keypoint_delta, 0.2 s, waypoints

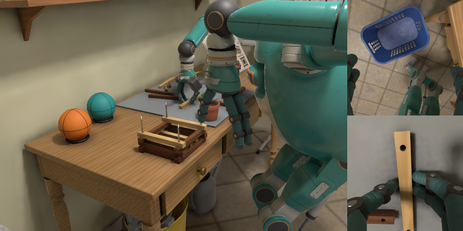R 44 484 1331, 0 100 0, -83 0 55, 19, tips 0 -18 146, 12 18 147, -12 18 147. L 91 295 621, 0 100 0, -50 0 86, 126, tips 0 75 145, 12 -74 147, -12 -74 147. Base. Camera 514, -2 39 92, 100 5 0

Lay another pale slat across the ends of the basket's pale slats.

R500500500485501510517501489t500506499i500494499m500493499 L500500500 B500500500
